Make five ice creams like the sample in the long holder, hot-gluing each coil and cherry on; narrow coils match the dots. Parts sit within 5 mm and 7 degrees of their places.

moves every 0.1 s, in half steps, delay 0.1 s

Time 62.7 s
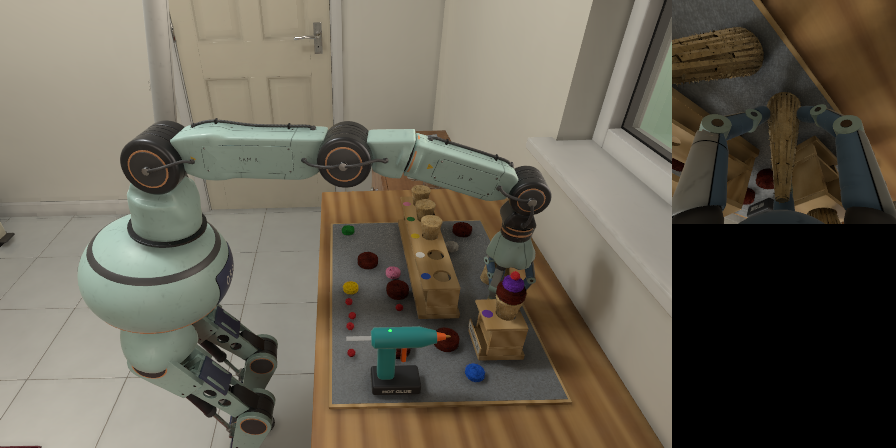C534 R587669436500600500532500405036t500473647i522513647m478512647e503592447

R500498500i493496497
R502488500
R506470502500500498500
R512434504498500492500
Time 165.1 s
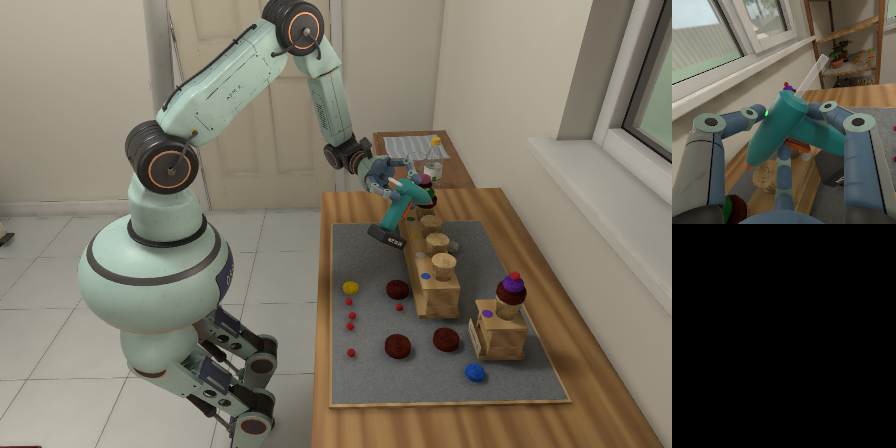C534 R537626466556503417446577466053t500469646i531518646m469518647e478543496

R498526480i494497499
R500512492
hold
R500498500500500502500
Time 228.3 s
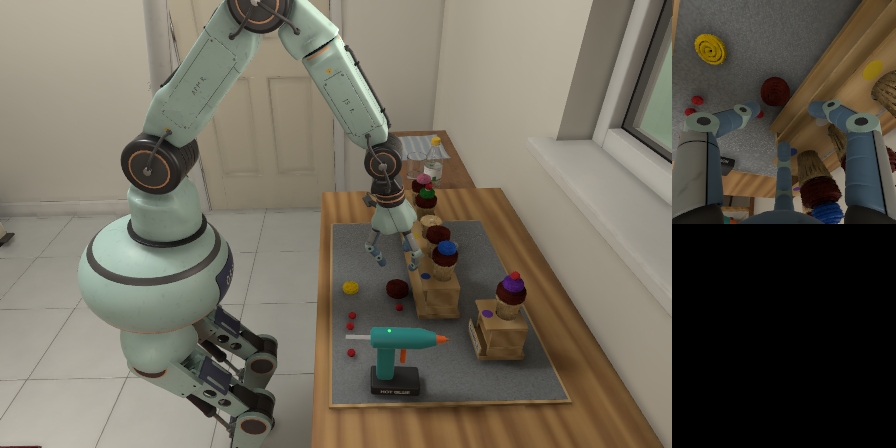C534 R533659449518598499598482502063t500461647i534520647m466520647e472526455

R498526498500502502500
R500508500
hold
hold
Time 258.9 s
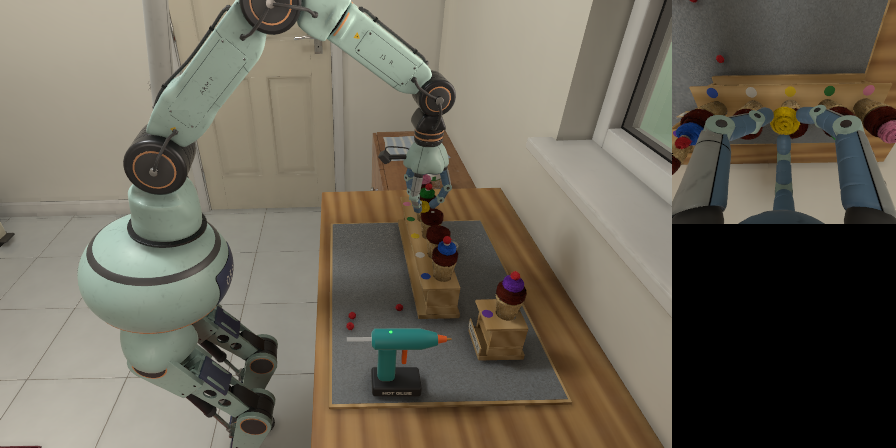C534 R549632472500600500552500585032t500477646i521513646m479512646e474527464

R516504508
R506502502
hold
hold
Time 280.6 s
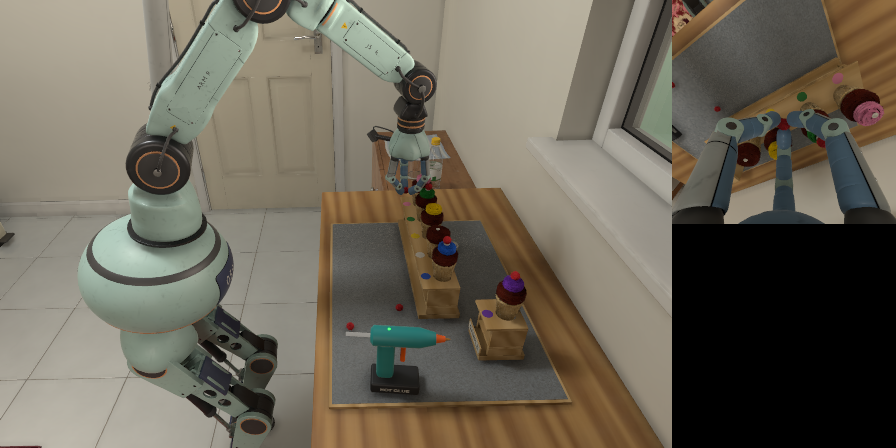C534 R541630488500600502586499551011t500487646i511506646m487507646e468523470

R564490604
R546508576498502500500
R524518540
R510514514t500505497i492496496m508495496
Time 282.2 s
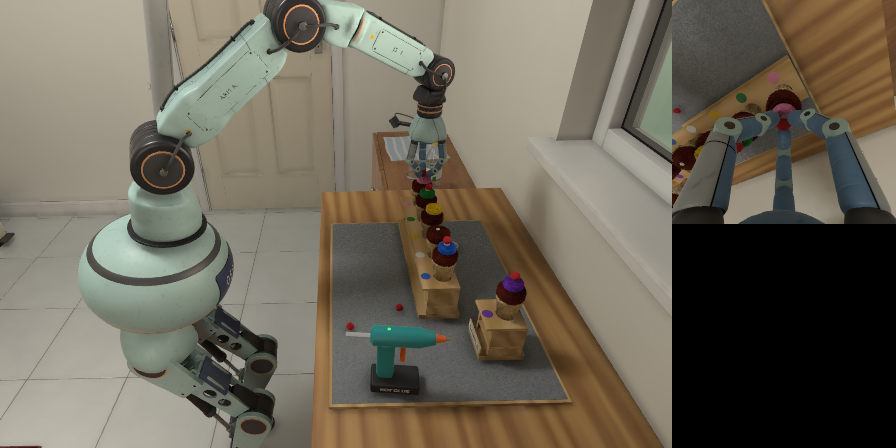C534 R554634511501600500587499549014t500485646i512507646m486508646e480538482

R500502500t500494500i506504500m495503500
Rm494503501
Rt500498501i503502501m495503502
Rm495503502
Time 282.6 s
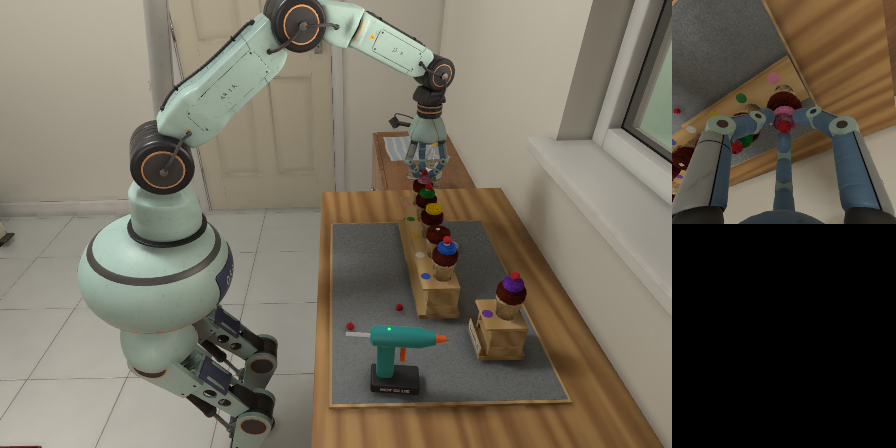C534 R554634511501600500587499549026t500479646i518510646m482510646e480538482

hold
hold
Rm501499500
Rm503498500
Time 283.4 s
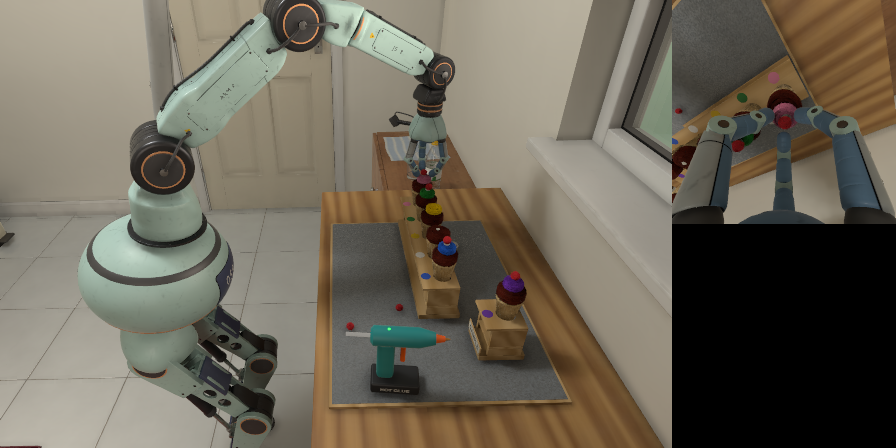C534 R554632511500600500588500548028t500478647i519511647m481511647e480537482

R550456490504534488500
R564480476506552488500
R568514462506564490500i502501500
R558540456506570494500
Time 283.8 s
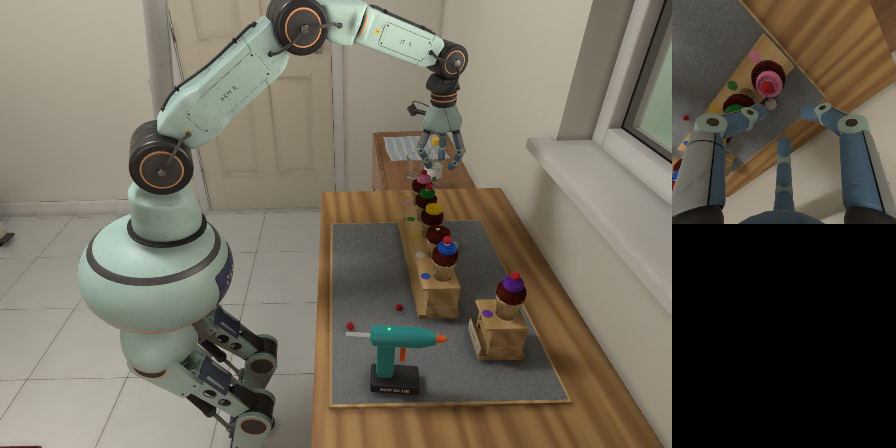C534 R566626508508600502598492519046t500469647i527516647m473515647e481539480

R544556454506572498500
R532566456504572502500
R522570460504570504500
R512578464504570504500
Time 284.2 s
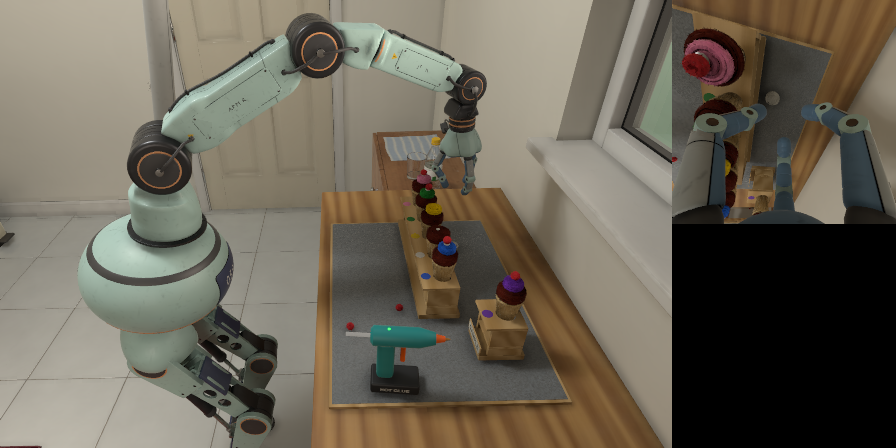C534 R575639498509600502593493465047t500469647i527516647m473516647e489549477

R502584466502570506500
R492594470502568508500
R486598478500564508500
R484576486500546508500
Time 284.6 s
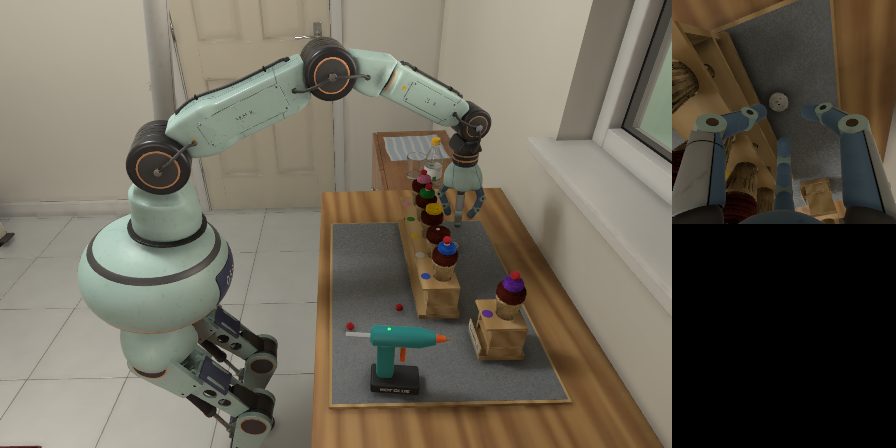C534 R575659491503600501563498422047t500469647i527516647m473516647e495559475

R486546494500526506500
R492520498500512502500
R498506500
hold
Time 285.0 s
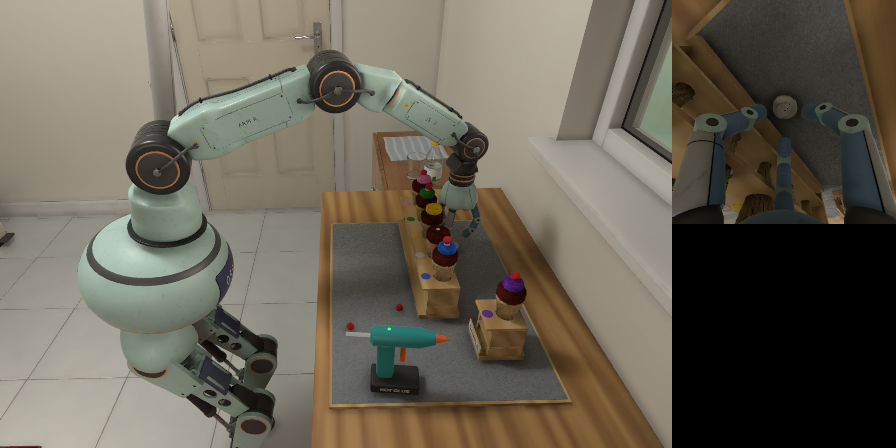C534 R573668490500600500548500412047t500469647i527516647m473516647e497565474

hold
hold
R500508500
R500518500
R500532498
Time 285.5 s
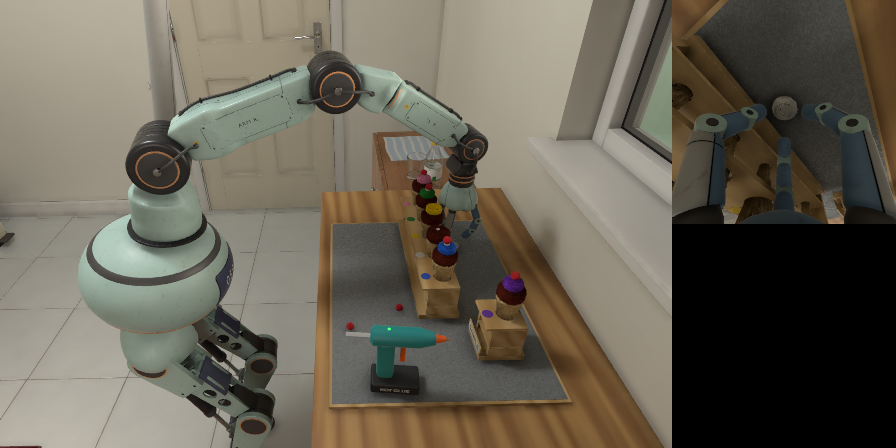C534 R573669490500600500548500412047t500469647i527516647m473516647e497565474

R500540498
R502532500
R502520500t500506500i495497500m506497500
R500508500
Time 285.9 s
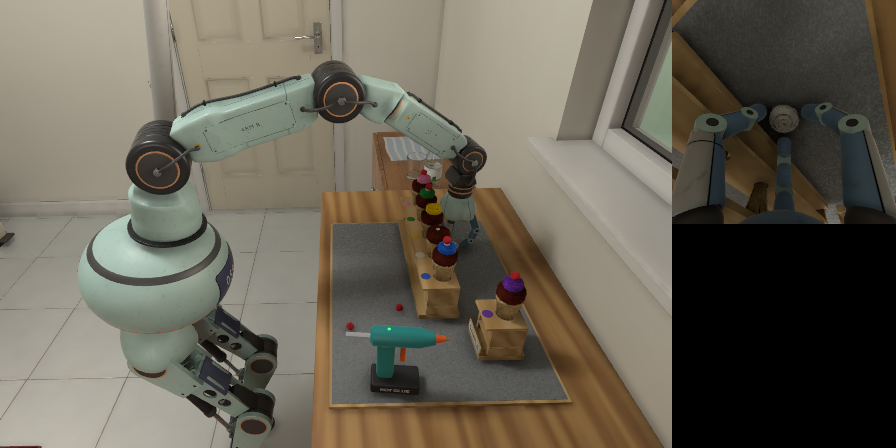C534 R573676489500600500548500412046t500469647i527516647m473516647e499570474

Rt500506500i495497500m506497500
Rt500506500i495497500m506496500
Rt500501499i499499499m503498499
Rt500504498i495497497m505496497
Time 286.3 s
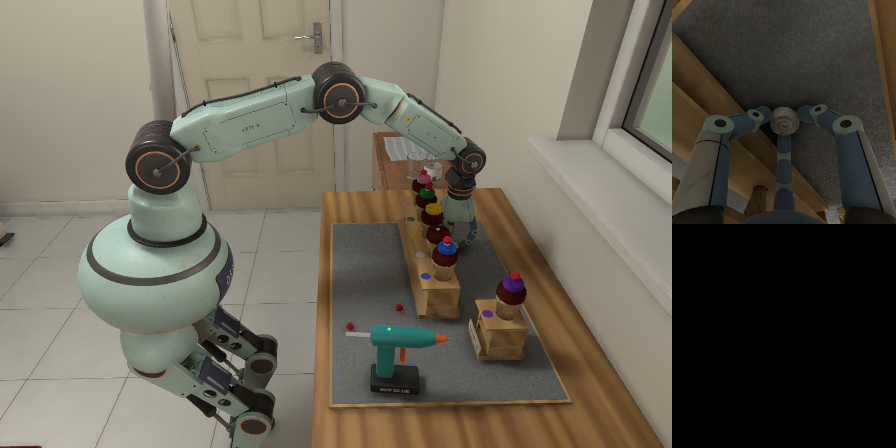C534 R573676489500600500548500412035t500475647i522513648m479513648e499571474

Rt500507497i491494496m509494495
Rt500510496i488493495m512493494
R500498500
R500486496m511494495
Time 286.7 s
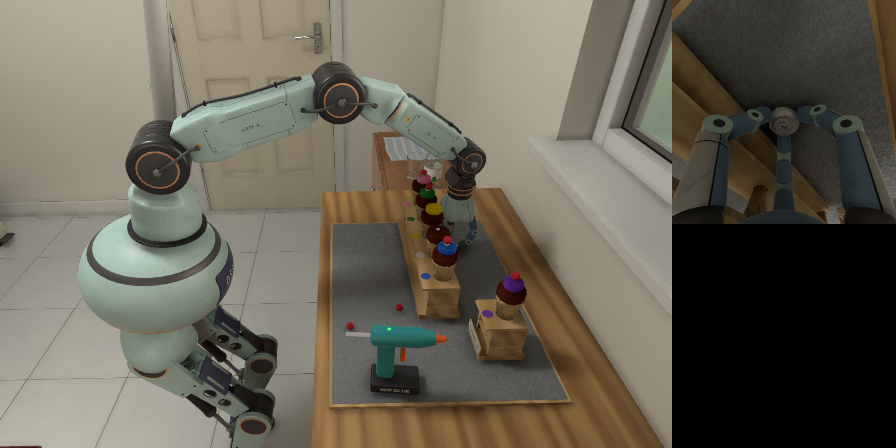C534 R573677489500600500548500412033t500475646i522512646m480512646e499571474

R502468490500502498500
R506436470500506496500
R506406448500506494500
R502390436500500494500
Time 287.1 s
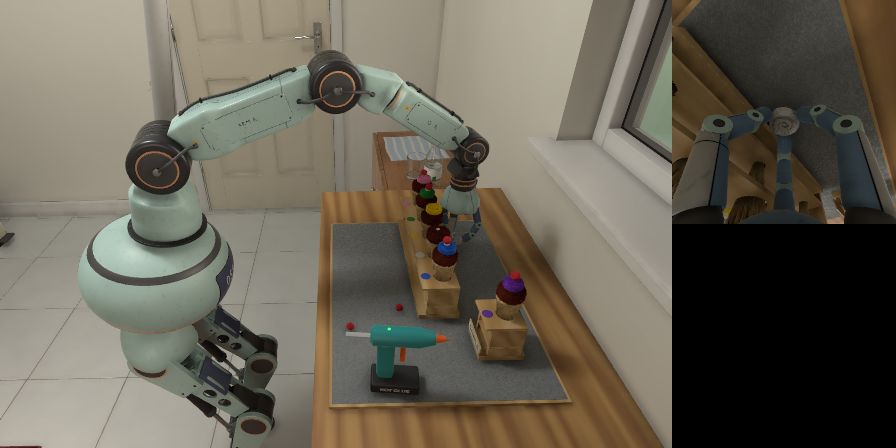C534 R574666485502600500546499411033t500476646i522512646m480512646e497565472

R494386432500494494500
R480386432500488494500
R466386434500486496500
R448396438
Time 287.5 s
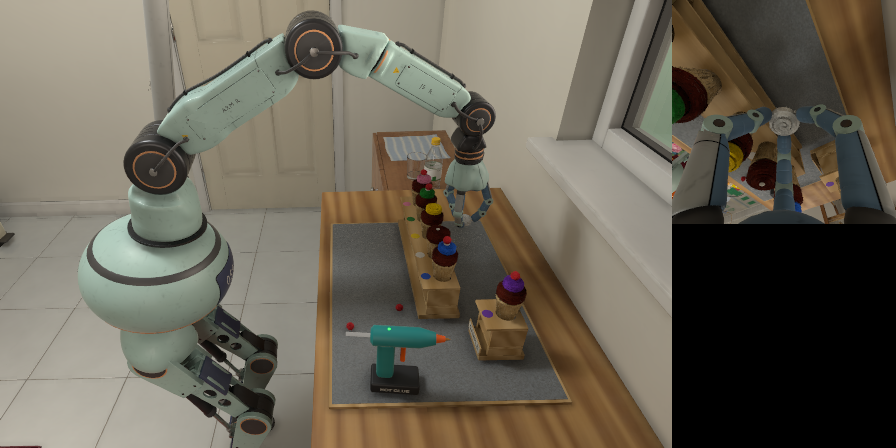C534 R571641470508600501551497414033t500476646i522512646m480512646e489545464

R434412442500502502500
R428456450498508508500
R434500460498508514500
R464528476498506512500
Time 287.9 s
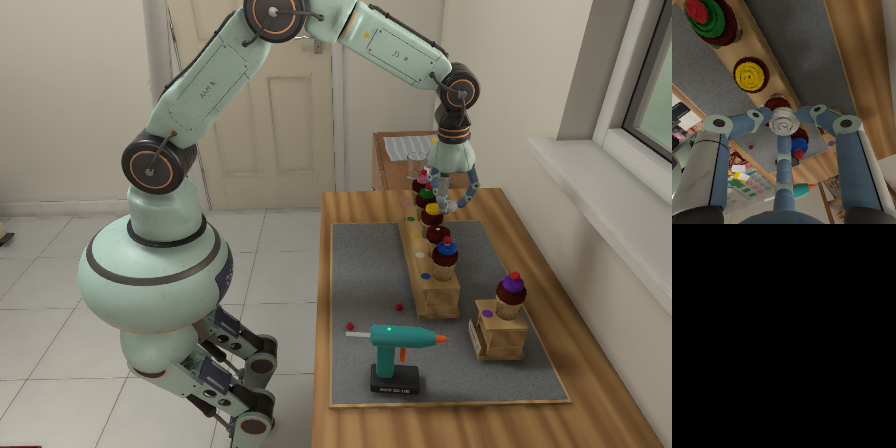C534 R556627457505600500550498413033t500476646i522512646m480512646e475529459

R494536488500502508500
R502524496
hold
hold
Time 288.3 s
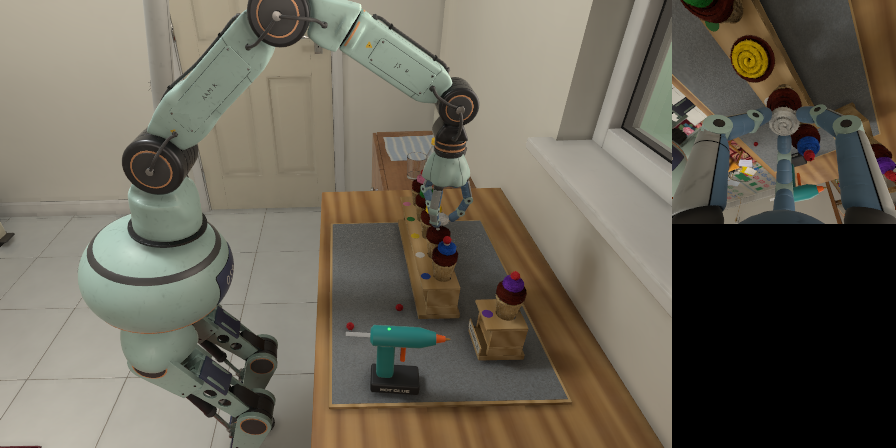C534 R554632455500600500548500413033t500476646i522512646m480512646e477530457

hold
hold
R502508500
R500516500
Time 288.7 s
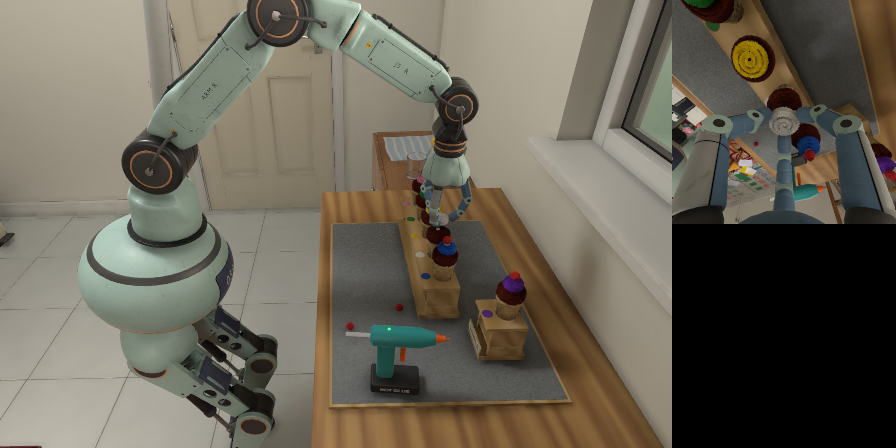C534 R554632455500600500549500413033t500476646i522512646m480512646e477530457

R500522500
R498526500m510493496
R498522500
R500512500t500507498i491495497m508494497
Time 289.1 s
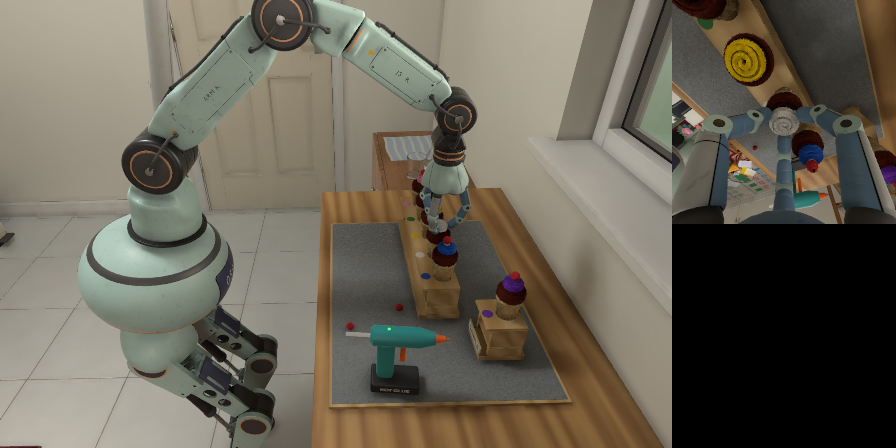C534 R554637455500600500549500413033t500476646i521512646m480512647e478532457

Rt500502499i497498499m503498499
R500502500t500499500i501500500m499501500
Rt500497500i503501500m498502500
Rt500495500i504502500m496503500
Rt500494500i505503500m494503500
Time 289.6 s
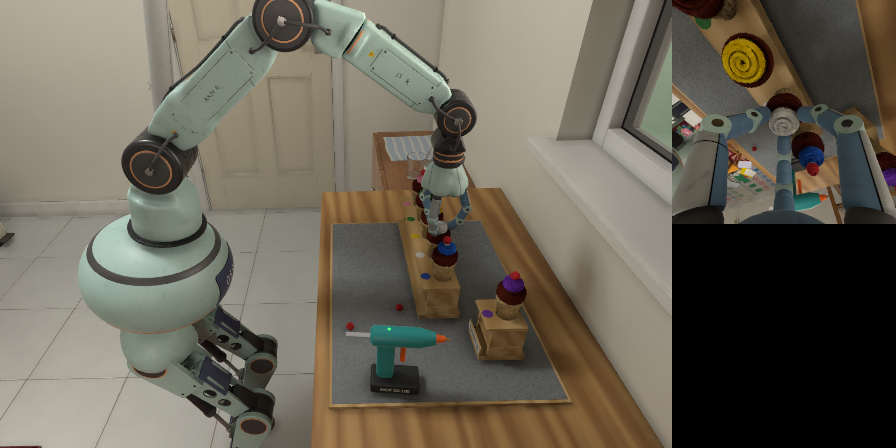C534 R554638455500600500549500413036t500474646i523513646m478513647e479532457

Rt500497500i503502500
Rm497501500
R500498500
R500488498
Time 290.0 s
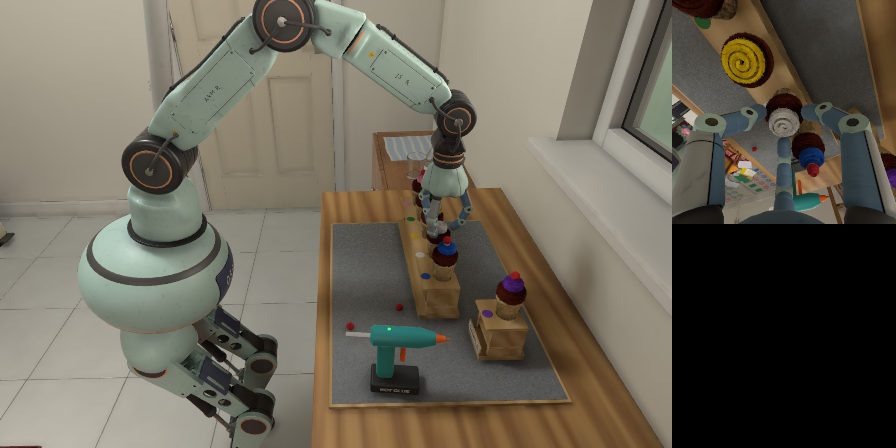C534 R554638455500600500549500413047t500469646i527515646m473516647e479532457

R496476496498498502500t500494500i505503500m495503500
R480460480488482506500t500490500i509505500m491505500
R464450462480464510500
R452456452474452518500
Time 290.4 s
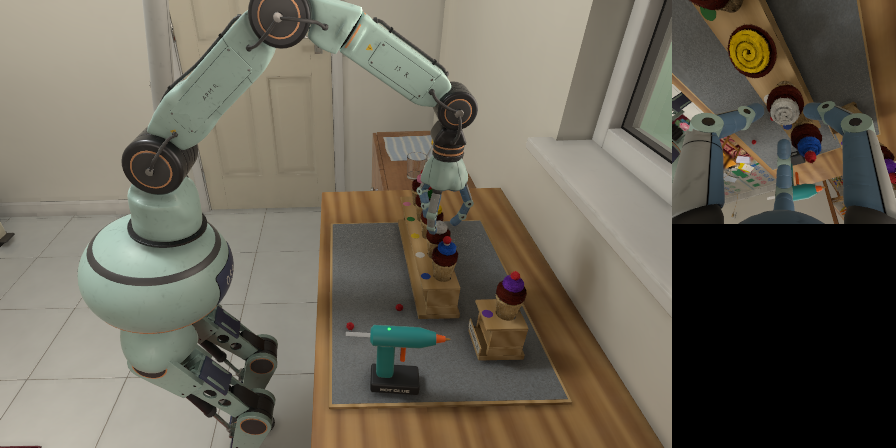C534 R552633453498600496554498416057t500463647i531518647m469518647e476530457

R446468448470444524500
R446482452470440530500
R450492458470440536500
R452500460470444540500
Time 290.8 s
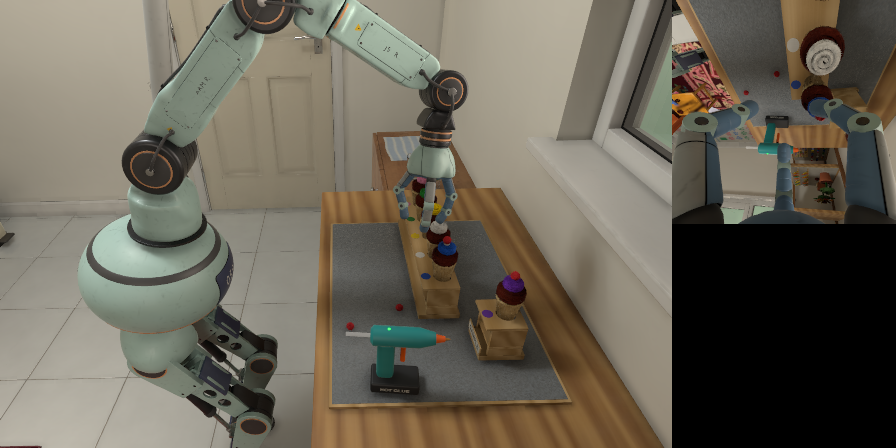C534 R540625441489596473583494445067t500459646i536520647m464521647e471525459

R454504462470446542500
R458508464472448546500
R460514464474448550500
R464518464476452552500
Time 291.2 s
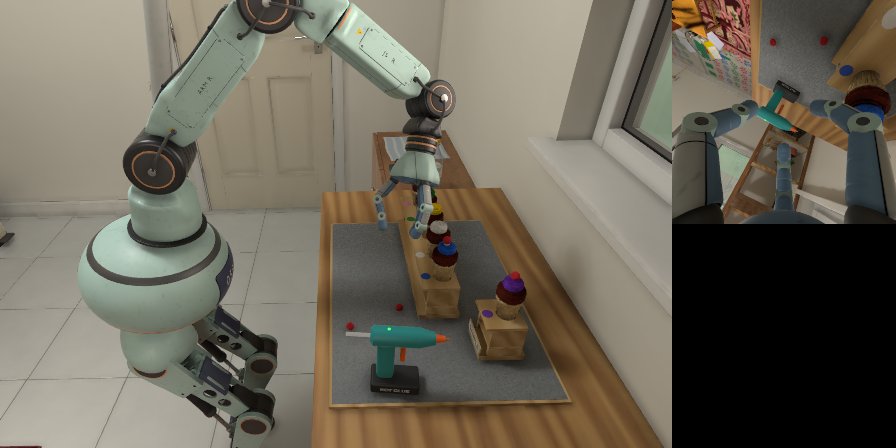C534 R530625432478581446597515483067t500459646i536521647m464521647e472526462

R466522464474454552500
R470526464476456554500
R472530464476458558500
R478534462476462560500
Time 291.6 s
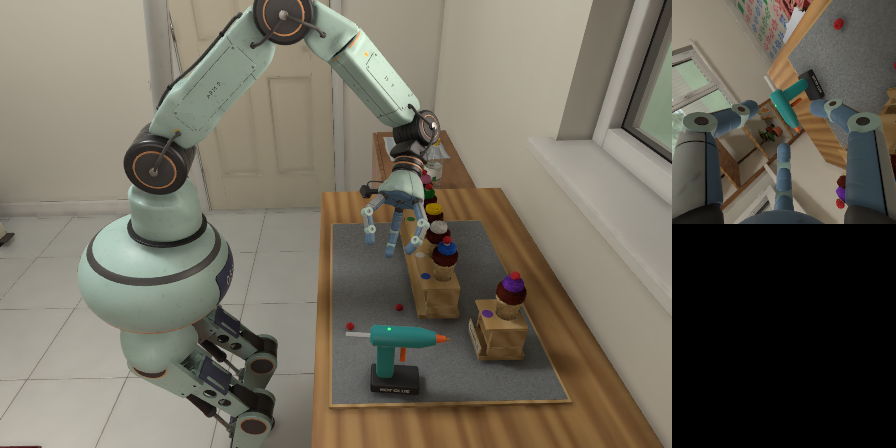C534 R522629423473559424585552511067t500459646i536521647m464521647e478532464

R482536460476464560500
R490542456478466560500
R496548452478468562500
R508556448476468560500
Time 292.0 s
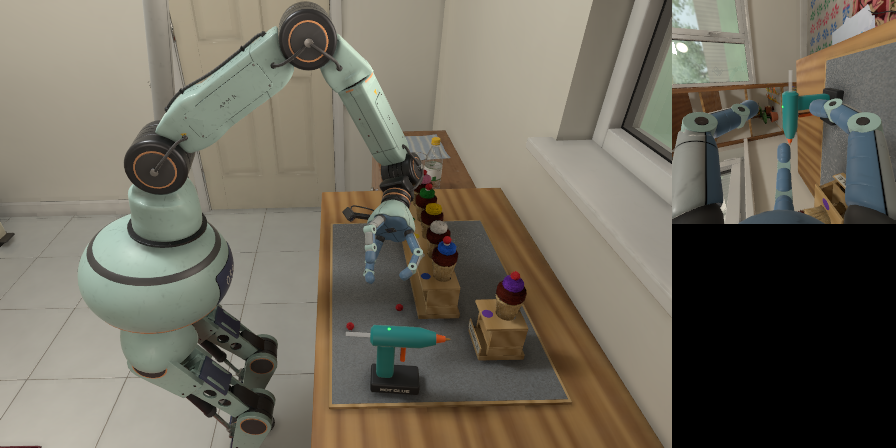C534 R519637413477531408548586517067t500459646i536521647m464521647e488544466

R516560448478470558500
R518550458484480544500
R514534472490488526500
R508516486494494510500
